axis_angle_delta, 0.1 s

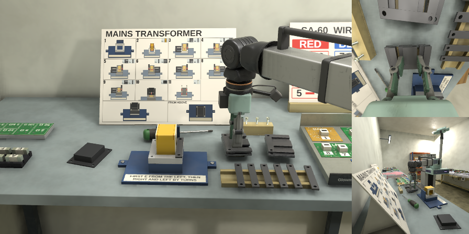R 469 -604 43, 0 0 -100, -7 100 0, 31. Base. Camera 566 285 505, 6 -91 -41, -100 -6 -2

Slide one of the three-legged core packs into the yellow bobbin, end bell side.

position: 0.4 0.1 0.9; rotation: 0.43 0.11 0.89 0.1; gripper: 0.0
base: 0.0 0.0 0.0
